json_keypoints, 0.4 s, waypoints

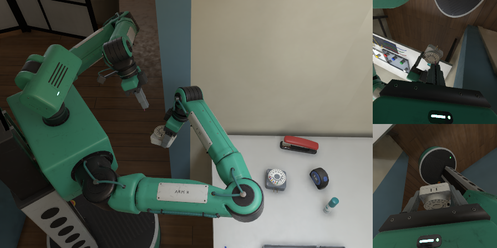R 360 -142 187, -34 10 -93, -83 -50 25, 74. L 327 -45 301, 10 -46 -88, 56 76 -33, 1. Camera 32 -734 1214, 33 48 -82, 82 -57 -1
{"right": {"points": [400.4, -154.4, 299.0, 398.5, -118.8, 175.2, 320.6, -166.1, 198.5]}, "left": {"points": [315.8, 9.5, 406.8, 333.2, -37.1, 297.1, 321.3, -53.5, 304.2]}}

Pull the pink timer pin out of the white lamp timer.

{"right": {"points": [439.2, -221.6, 265.5, 414.5, -185.4, 146.1, 370.5, -254.8, 163.8]}, "left": {"points": [325.0, -4.4, 392.4, 332.1, -67.4, 290.0, 327.9, -83.5, 301.6]}}
